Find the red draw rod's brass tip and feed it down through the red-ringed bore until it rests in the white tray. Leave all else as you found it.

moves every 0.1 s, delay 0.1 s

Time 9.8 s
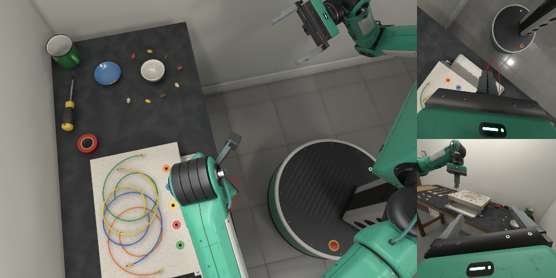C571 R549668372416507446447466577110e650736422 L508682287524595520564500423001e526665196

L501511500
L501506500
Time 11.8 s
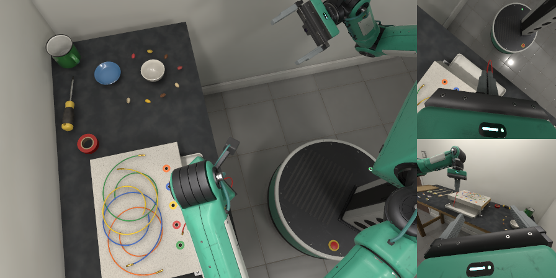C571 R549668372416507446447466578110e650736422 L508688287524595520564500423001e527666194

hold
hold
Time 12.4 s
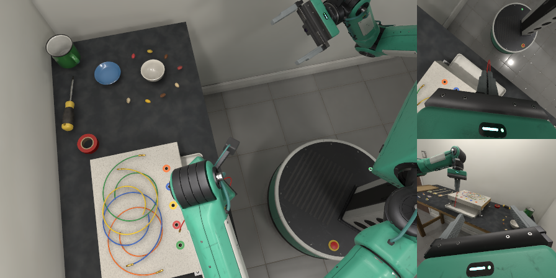C571 R549668372416507446447466578110e650736422 L508688287524595520564500423001e527666194

hold
hold
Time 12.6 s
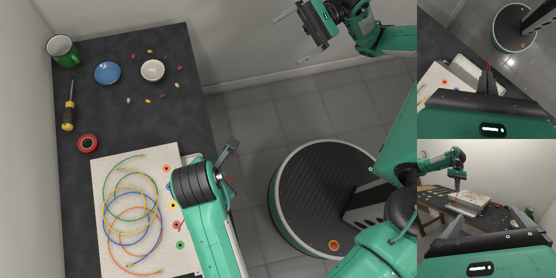C571 R549668372416507446447466578110e650736422 L508688287524595520564500423001e527666194

hold
hold
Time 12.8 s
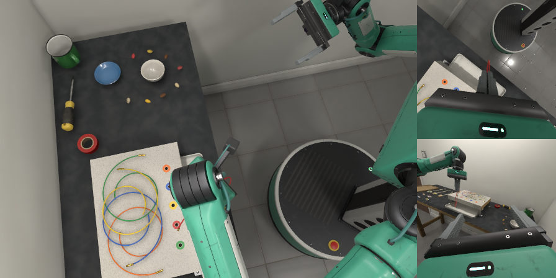C571 R549668372416507446447466578110e650736422 L508688287524595520564500423001e527666194

hold
hold
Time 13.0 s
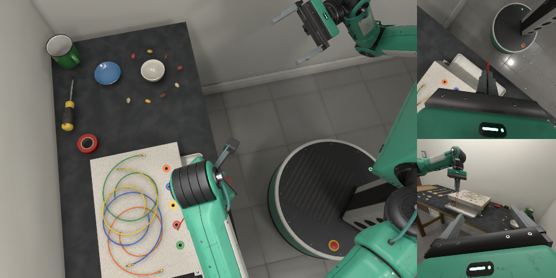C571 R549668372416507446447466578110e650736422 L508688287524595520564500423001e527666194

hold
hold
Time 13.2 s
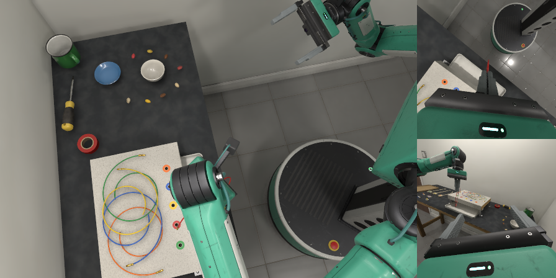C571 R549668372416507446447466578110e650736422 L508688287524595520564500423001e527666194

hold
hold
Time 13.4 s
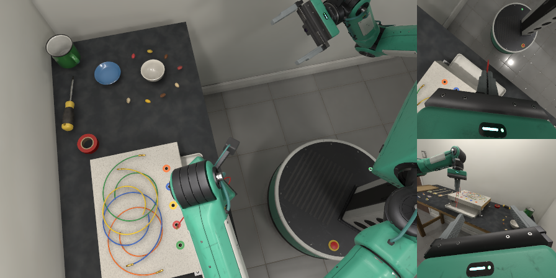C571 R549668372416507446447466578110e650736422 L508688287524595520564500423001e527666194

hold
hold
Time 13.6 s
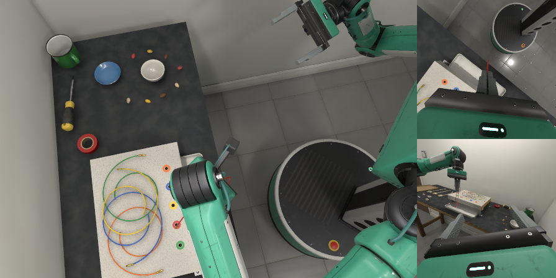C571 R549668372416507446447466578110e650736422 L508688287524595520564500423001e527666194

hold
hold
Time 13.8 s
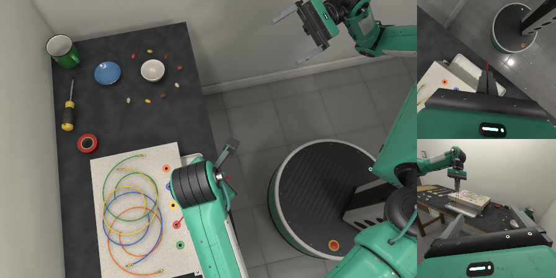C571 R549668372416507446447466578110e650736422 L508688287524595520564500423001e527666194

hold
hold
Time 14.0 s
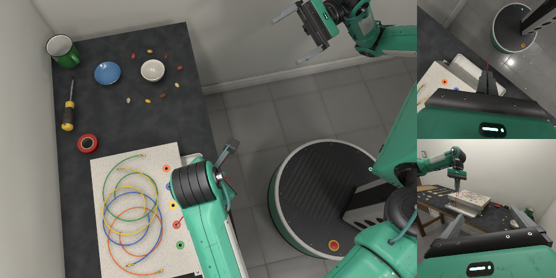C571 R549668372416507446447466578110e650736422 L508688287524595520564500423001e527666194

hold
L502507502
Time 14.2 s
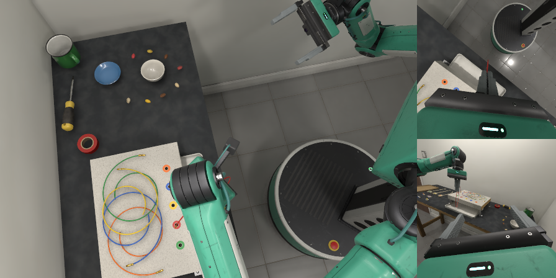C571 R549668372416507446447466578110e650736422 L508688287524595520564500423001e527666194

L503514504
L503515504
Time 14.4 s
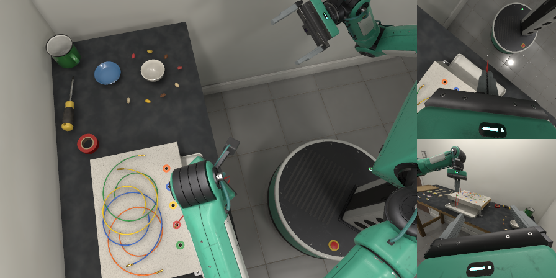C571 R549668372416507446447466578110e650736422 L508688287524595520564500423001e527666194

L503511503
L503508502
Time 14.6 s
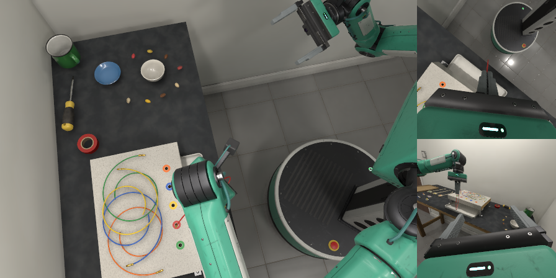C571 R549668372416507446447466578110e650736422 L508692288524595520564500423001e528667194

L502505502
L502503502
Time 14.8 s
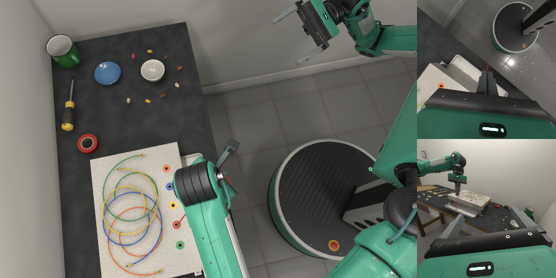C571 R549668372416507446447466578110e650736422 L509694289524595520564500423001e528667193

hold
L502500500
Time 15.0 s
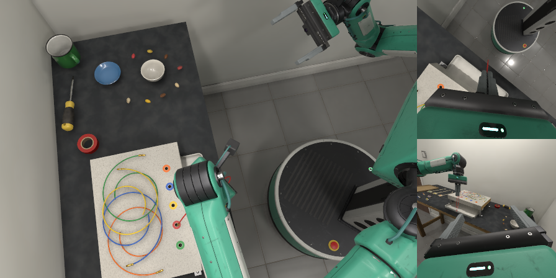C571 R549668372416507446447466578110e650736422 L509695289524595520564500423001e528668193

hold
L501499500
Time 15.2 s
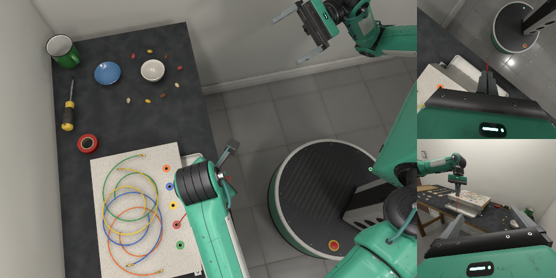C571 R549668372416507446447466578110e650736422 L509695289524595520564500423001e528668193

hold
hold
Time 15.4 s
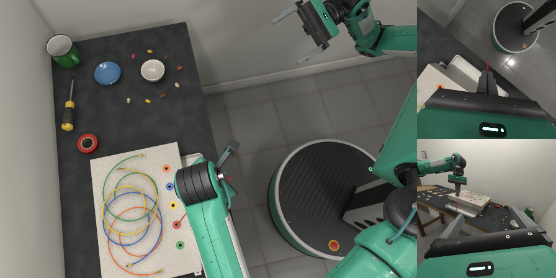C571 R549668372416507446447466578110e650736422 L509695289524595520564500423001e528668193

hold
L502500500
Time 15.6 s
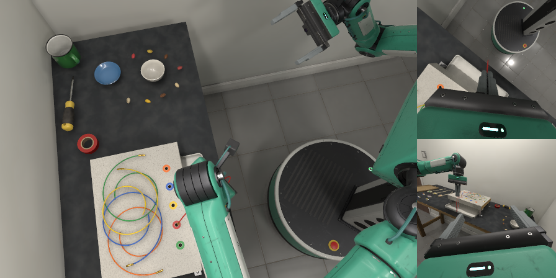C571 R549668372416507446447466578110e650736422 L509695289524595520564500423001e528668193

L502501499
L501502499
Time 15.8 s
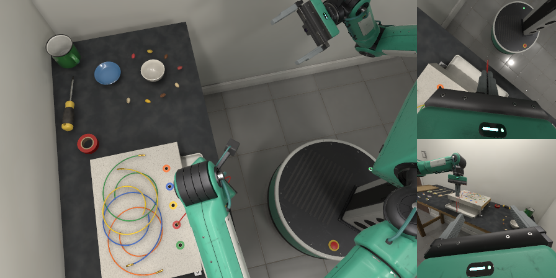C571 R549668372416507446447466578110e650736422 L509696289524595520564500423001e528668193

L501502499
L501503499
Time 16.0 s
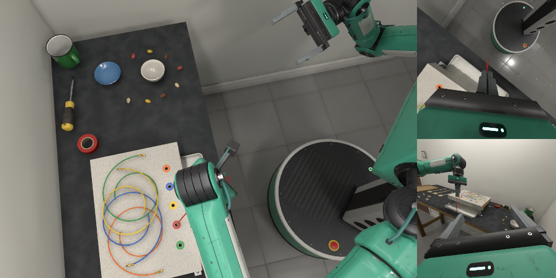C571 R549668372416507446447466578110e650736422 L509696289524595520564500423001e528668193

L501503499
L500503499
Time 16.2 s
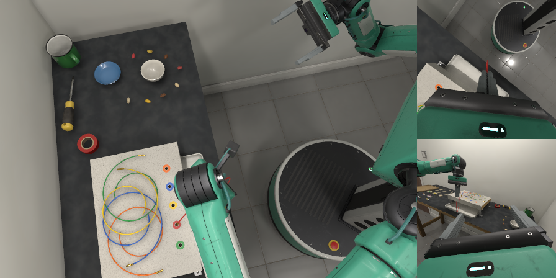C571 R549668372416507446447466578110e650736422 L509697289524595520564500423001e529667193

L499502499
L499502499
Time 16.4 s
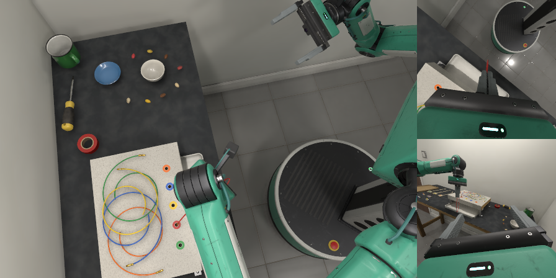C571 R549668372416507446447466578110e650736422 L509698288524595520564500423001e529668192

L499501499501500500500
L498495497505500495500
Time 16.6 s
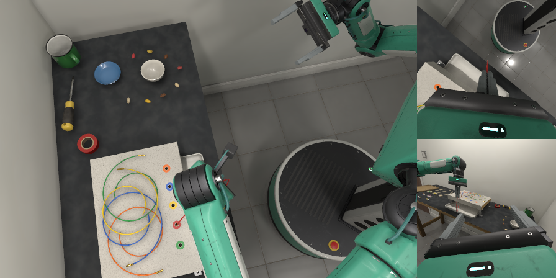C571 R549668372416507446447466578110e650736422 L508699288524595520564500423001e529668192

L496488495508500491500
L497489496506500493500
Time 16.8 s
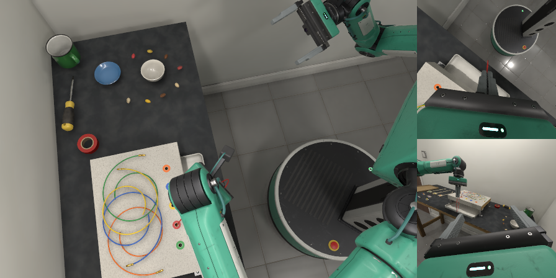C571 R549668372416507446447466578110e650736422 L508698288527594523564500423001e530667191

hold
hold
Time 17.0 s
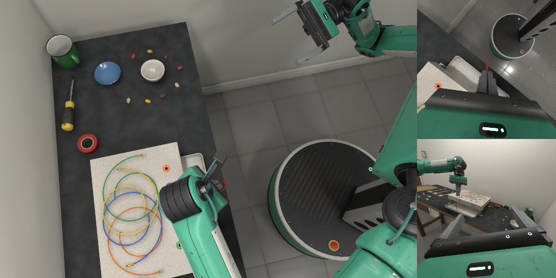C571 R549668372416507446447466577110e650736422 L506696287533590527564500423001e531666190

L501499501500500500500
hold
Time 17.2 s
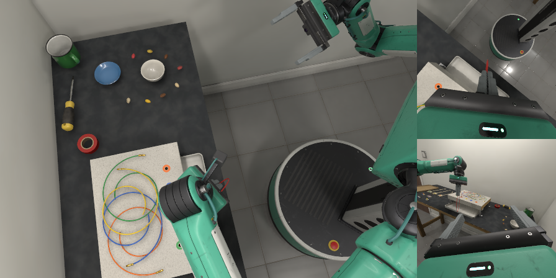C571 R549668372416507446447466578110e650736422 L506696287533590527564500423001e531666190

L500499500501500499500
L499497498504500496500
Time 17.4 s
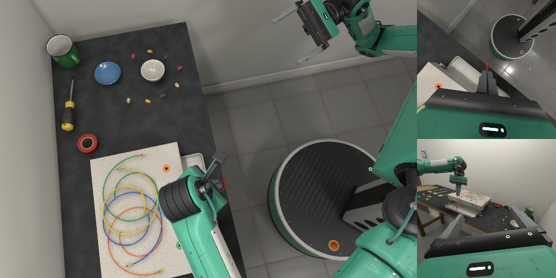C571 R549668372416507446447466578110e650736422 L506696287533590528564500423001e531666190

L496496495507500493500
L493495493509500489500
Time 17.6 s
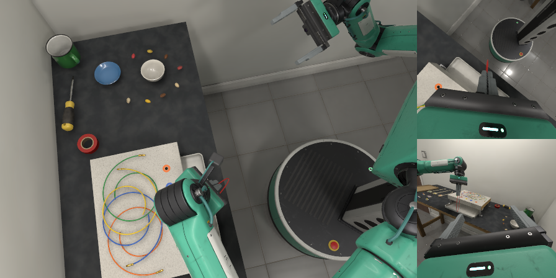C571 R549668372416507446447466578110e650736422 L506695286537588531564500423001e531666190

L491495492511500487500
L490496491512500486500
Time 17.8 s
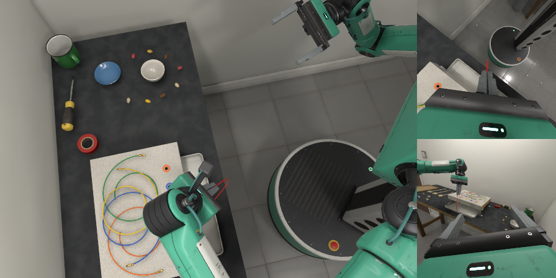C571 R549668372416507446447466577110e650736422 L504695285542584535564500423001e532666189

L489496490512500486500
L489497490512500486500
